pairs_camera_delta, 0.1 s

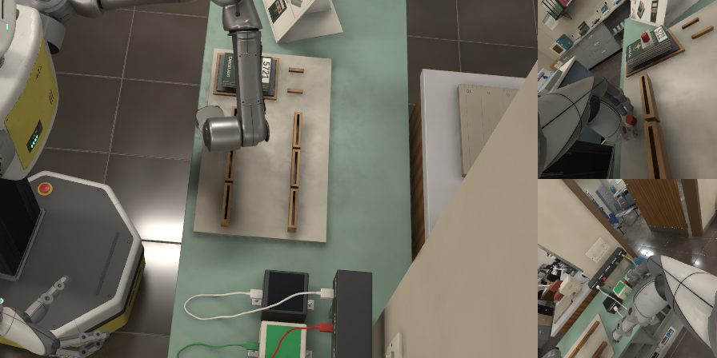R -334 233 1463, 66 -36 66, 55 83 -9, 104, tips 9 -10 133, 25 112 135, 7 113 135, -11 113 131. L -135 -103 2038, -7 46 89, 28 86 -42, 31, tips 15 -27 134, 26 -75 136, 7 -74 136, -11 -43 71. Base. Camera 1799, 7 -46 -89

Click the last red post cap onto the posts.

R: position x=+0 y=+0 z=+0 | L: position x=+0 y=+0 z=+0 grip=-8 thumb thumb_x=+1 thumb_y=-5 thumb_z=+0 index index_x=+0 index_y=+6 index_z=+0 middle middle_x=+0 middle_y=+4 middle_z=+0 ring ring_x=+0 ring_y=+0 ring_z=+0 | base forward=+0 left=+0 turn_left=+0.0
